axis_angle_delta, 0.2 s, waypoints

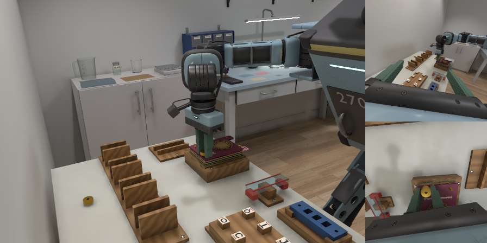R 534 -164 76, -1 -1 -100, 16 -99 0, 23. L 433 292 286, 47 -87 -13, -88 -45 -17, 110. Base. Camera 890 516 451, -37 -86 -35, -91 42 -6

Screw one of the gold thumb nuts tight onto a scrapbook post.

right position: 0.0 0.1 0.0; rotation: 0.02 0.00 -1.00 29.0; gripper: 0.0
left position: 0.0 0.0 0.0
base: 0.0 0.0 0.0
